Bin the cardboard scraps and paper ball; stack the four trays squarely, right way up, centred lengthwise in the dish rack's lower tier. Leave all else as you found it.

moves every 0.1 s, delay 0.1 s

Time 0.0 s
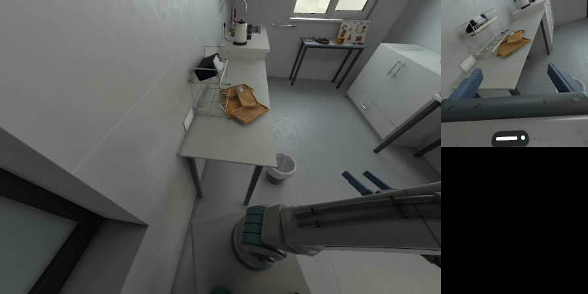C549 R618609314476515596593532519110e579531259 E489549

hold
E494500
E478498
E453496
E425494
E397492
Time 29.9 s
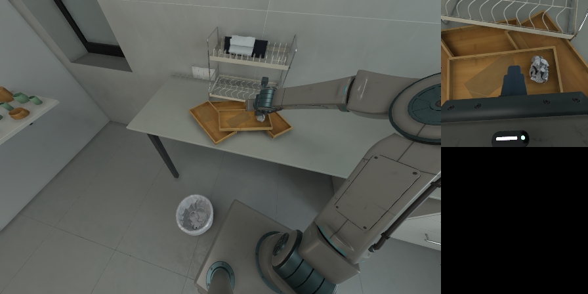C555 R536624391497573568600500504000e582534291 E529555

R441508461499495500500e480494502
R443508459499495500500
R444508457499495500500
R446508456500496500500
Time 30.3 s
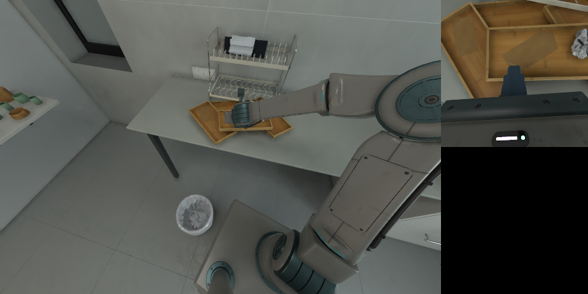C555 R515627376493574567599500511000e572532291 E529555

R448509454502496501500e476498506
R450511453503496501500e476502510
R452513452503496501500e473505514
R453517451504495501500e468509518
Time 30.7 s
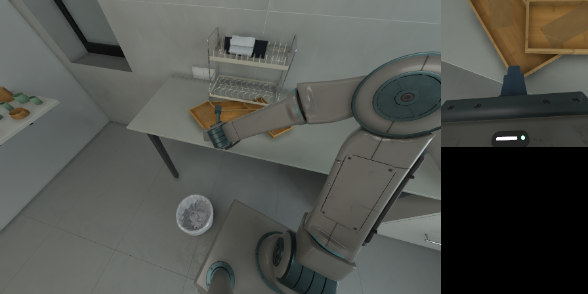C555 R490631355488571569599500517000e561532295 E529555

R455522452505495501500e463516525
R459530454505494501500e457524531
R462537457505493501500e452532534
R467546461503491501500e450541536
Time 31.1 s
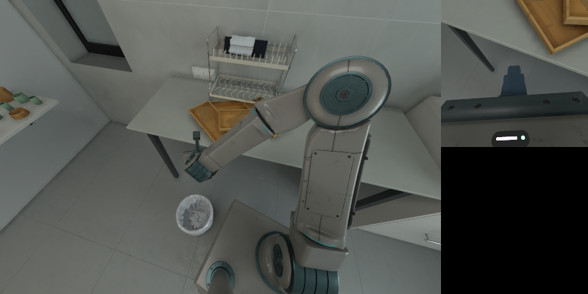C555 R475641337482567572597500524000e544541307 E529555

R471553465502489501500e452548535
R477559470500488500500e457553533
R481563474498487499500
R486566479496486498500
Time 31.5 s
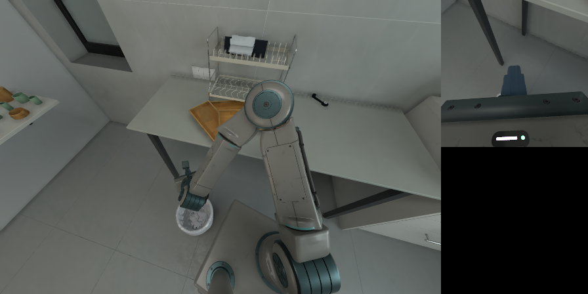C555 R462667322469566569591499541000e525563320 E529555

R489567481495485498500
R492568483494484497500
R493569484493484496500
R496570485493484495500
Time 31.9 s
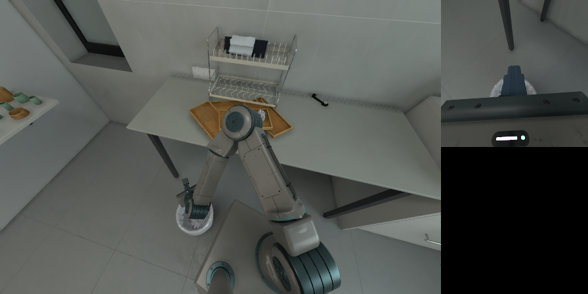C555 R458696315459572555580500560000e518587328 E529555

R498570486493483494500e492548507
R500570487493483493500e492543504
R500570488493483492500e493542502
R502570488493482491500
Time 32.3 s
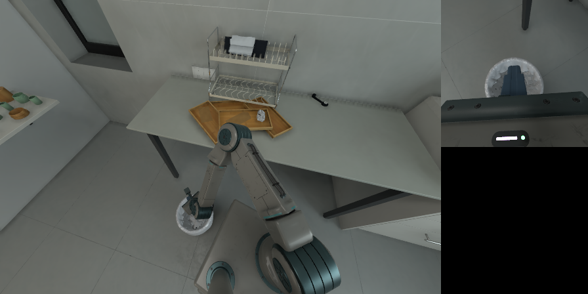C555 R458722310455580540566499576000e514607330 E529555

R504570489493482490500e488541494
R505570489493482489500e482539489
R505569489494483489500e481540486
R506564490495484490500e479536483
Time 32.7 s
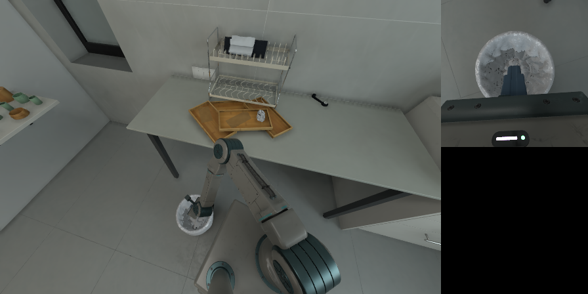C555 R459755305461590518541499591000e507624326 E529555

R506556491496485490500e479533481
R504543494497488492500e483526483
R503529496498492495500e488518487
R502514498499496497500
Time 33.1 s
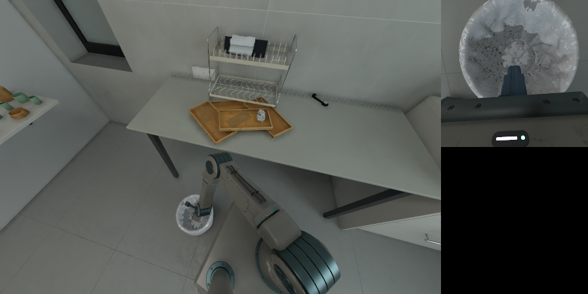C555 R461774302469595508524500597000e500636319 E529555

hold
R500500500
hold
R500498501500501501540
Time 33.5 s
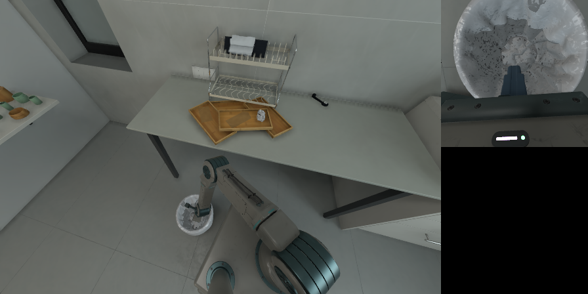C555 R461775302470595507523500597000e499636318 E529555

R498487503501504503540
R495473506502507505540
R492456509503511507540
R491444512504515509535e518465518
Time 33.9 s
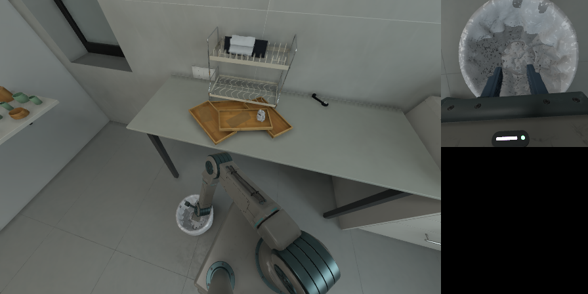C555 R459762304464592514535499594075e504630323 E529555

R490435514504517511500e519460517
R491431514505518512500e520459515
R494429513506518511500e517459512
R496428512507518510500
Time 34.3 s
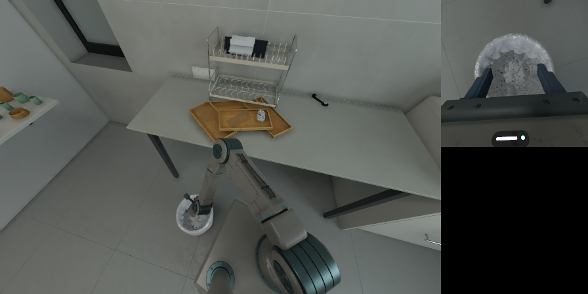C555 R456737309456585529555500583075e511613329 E529555

R498428512507517509500e512458503
R500428512507517508500e509455499
R503429512507517507500e507453495
R504429513507517507500e507451492
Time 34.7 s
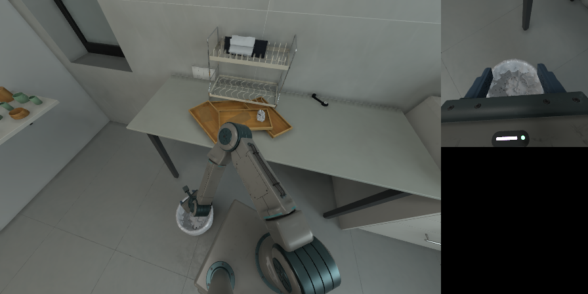C555 R456707314456576548574500567075e516594329 E529555

R506429514507517506500
R508429515507517505500
R510430516506516503500
R513431518506515502500
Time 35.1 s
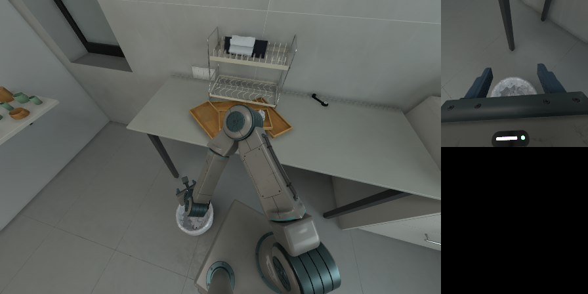C555 R460674321466567566589500546075e522572324 E529555

R517433521504514502500
R520436524503514501500
R525440528500513500500
R530445532499511499500
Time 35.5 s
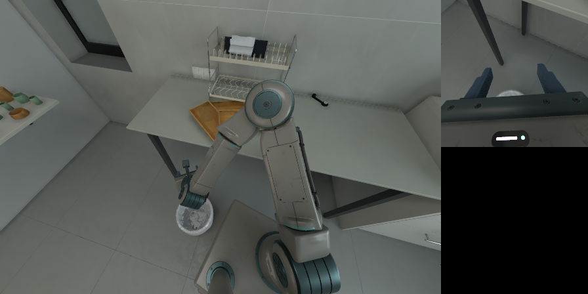C555 R470648332478565573596500528075e536548312 E529555

R536454537497509499500
R540462541495507499500
R544471545495506499500
R547477547495505499500
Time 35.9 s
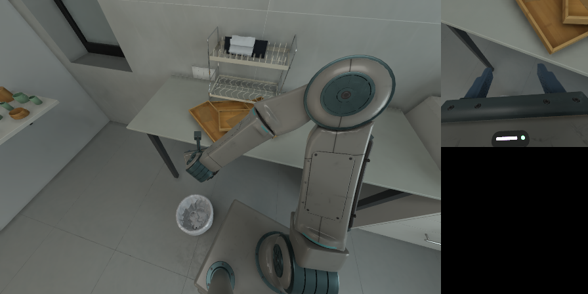C555 R484635347486570570598500519075e555533296 E529555

R549483547495505499500e533490480
R551487547496505499500
R553490546498504500500
R554491544499504500500
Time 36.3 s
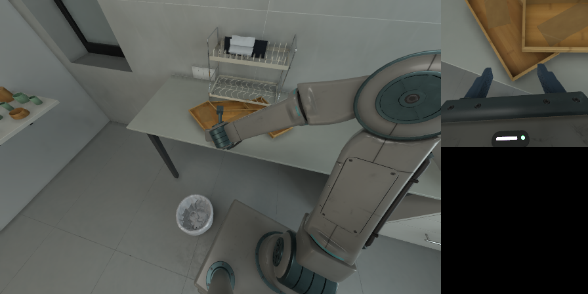C555 R508628369491574567599500512075e567530289 E529555

R557492542499505500500
R558493541500505500500e524505499
R559493539501506500500e525507500
R561493536502506500500e523507500
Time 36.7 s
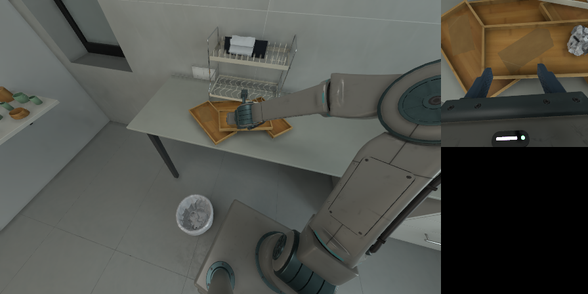C555 R533625385497574567600500504075e577531288 E529555

R562492534503506500500e521507498
R561494532503506500500e521508500
R552502530503505500500e520513508
R538512527502504499500e518517515
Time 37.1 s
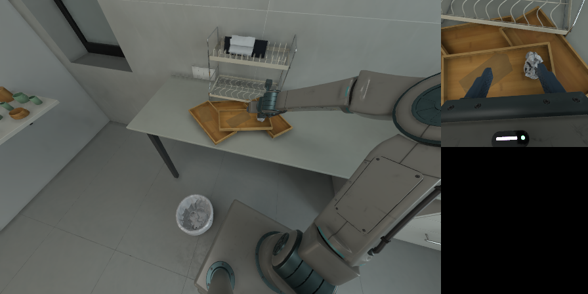C555 R554624397501572570600501498075e586535289 E529555

R520519521
R506520515
R500512507501500500500
R500504502
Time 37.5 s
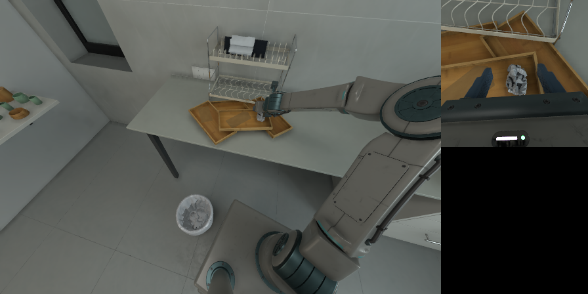C555 R559631404503571570600500496075e590542296 E529555

hold
R499500500
R500501500500500500484
R500502500
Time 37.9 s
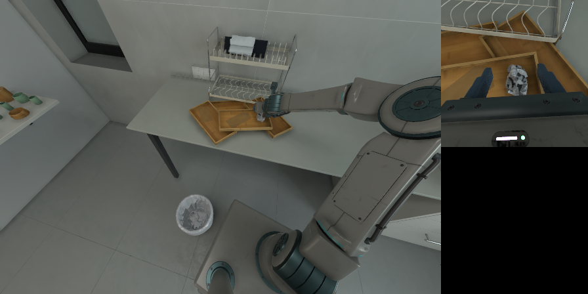C555 R559632404503571571600500496061e590542296 E529555

R500503500501499500500
R500504500502499500500
R500505500
R500505500502500500500
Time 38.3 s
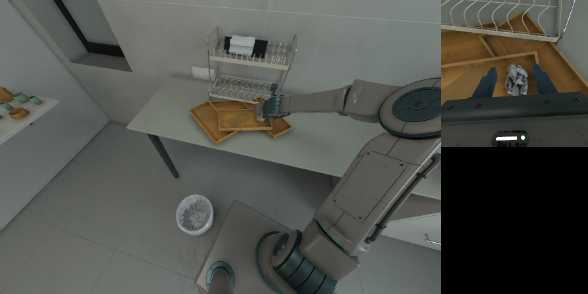C555 R559633404503569572600500497059e591543297 E529555

R500505500502500500500
R500505499502499501500
R500504500502499501500
R500504500502499500500
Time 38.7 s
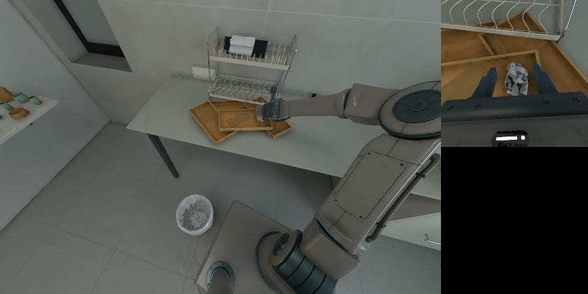C555 R559635404501567574600501497059e594545298 E529555

R500505500502500500500
R500505500502500500500
R500505500
R499505500501499500500
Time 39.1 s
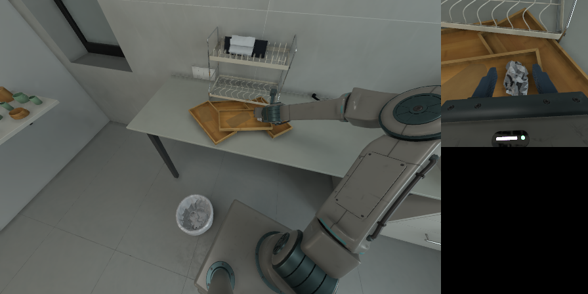C555 R559638404501565576600500498059e596548299 E529555

R500505500
R501505500
R500505500
R500505500
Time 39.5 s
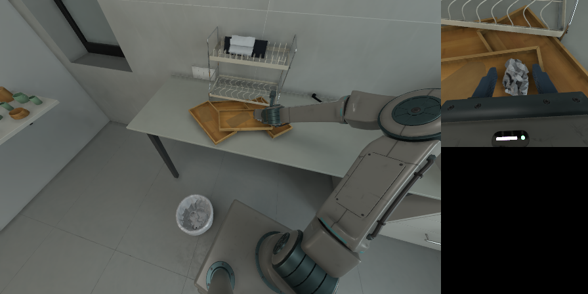C555 R559640404501565576600501498059e598550300 E529555

R500505501
R500505501
R500504500
R500503500
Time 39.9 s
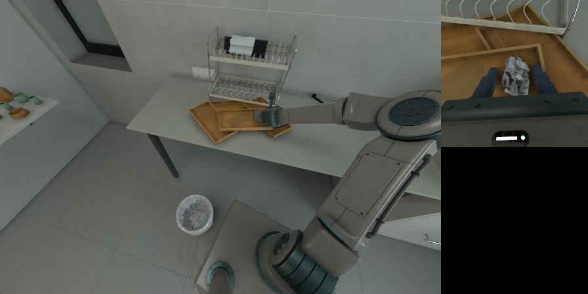C555 R559642404501565576600500499059e599552301 E529555

hold
hold
hold
R500499500500500500460
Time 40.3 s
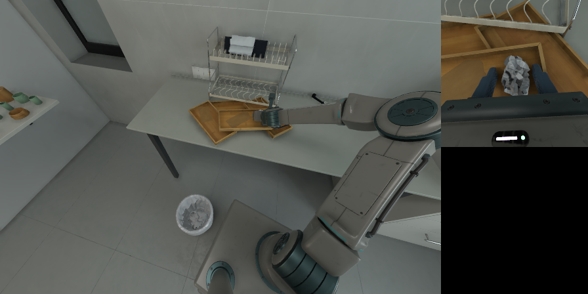C555 R559642404501565576600501499059e599552301 E529555

R500499500500500500460
R500499499500500500462
R500499499
hold
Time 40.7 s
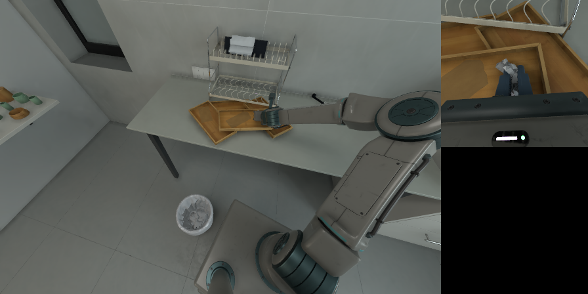C555 R559641404501565576600500499006e599551301 E529555

R500498500
hold
hold
hold
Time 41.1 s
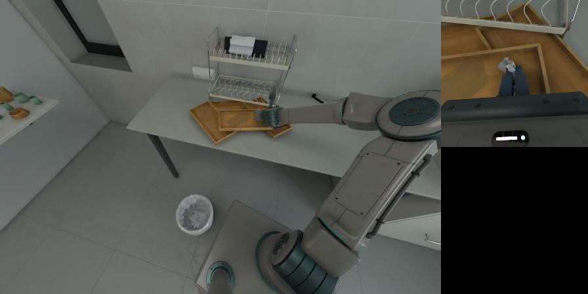C555 R559641404501565576600501499003e599551300 E529555

R500488496
R499475492
R495465487
R488466483499499500500
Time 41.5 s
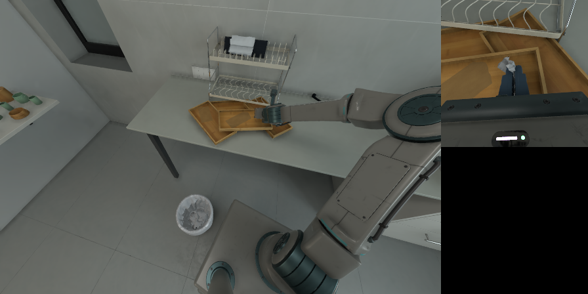C555 R557631400501565576600501499003e595544295 E529555

R473477478498498499500
R456490474497496499500
R445500472496495500500
R440504469496494500500
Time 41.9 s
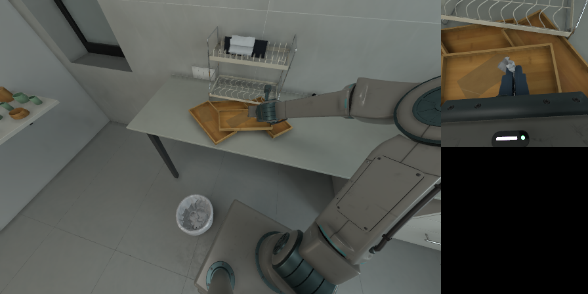C555 R542626391497568574600500503003e584535289 E529555

R439506465496494500500e479494504
R441507463497495500500e480496505
R443506461498495500500e479496505
R444506459499495500500e477497505
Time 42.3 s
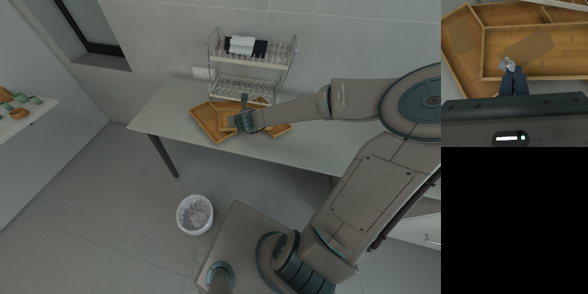C555 R517629376492571570599500511003e575533291 E529555

R446506457499496500500e476498507
R447507456500496500500e474501510
R449509455502496500500e472503513
R450512454503496500500e468507517
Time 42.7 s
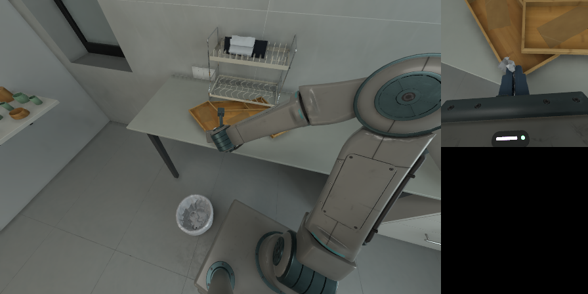C555 R493633355488570571598500517003e564533295 E529555

R452516454503496501500e465512522
R454521455503495501500e460518527
R458530457504494501500e455527532
R461538459504493501500
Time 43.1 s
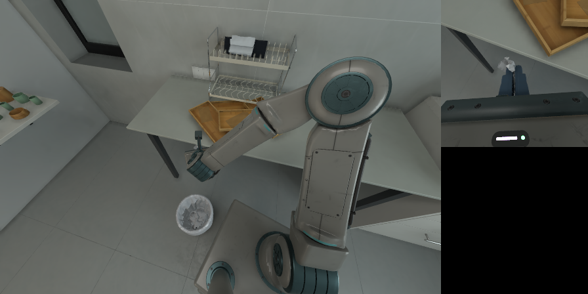C555 R474643337482565573597500525003e548540306 E529555

R466547464502491501500
R471553469501489500500
R477559474499488500500
R480563477497487499500
